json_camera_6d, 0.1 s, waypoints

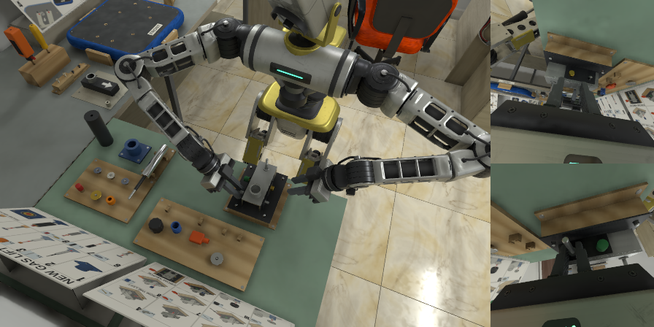R -19 87 951, 63 63 46, 38 -77 52, 15. L 143 65 900, -63 20 75, -38 76 -52, 30. Base. Camera 1665, 1 -56 -83
{"right": {"position": [-0.019, 0.087, 0.951], "rotation": [-0.680, 0.148, 0.718, 0.380, -0.766, 0.518], "gripper": 0.015}, "left": {"position": [0.143, 0.065, 0.900], "rotation": [0.674, 0.614, 0.411, -0.379, 0.764, -0.522], "gripper": 0.030}, "base": [0.000, 0.000, 0.000]}

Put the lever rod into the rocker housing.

{"right": {"position": [-0.019, 0.087, 0.951], "rotation": [-0.673, 0.150, 0.724, 0.386, -0.764, 0.517], "gripper": 0.031}, "left": {"position": [0.143, 0.065, 0.900], "rotation": [0.671, 0.618, 0.410, -0.382, 0.762, -0.522], "gripper": 0.030}, "base": [0.001, 0.000, 0.001]}
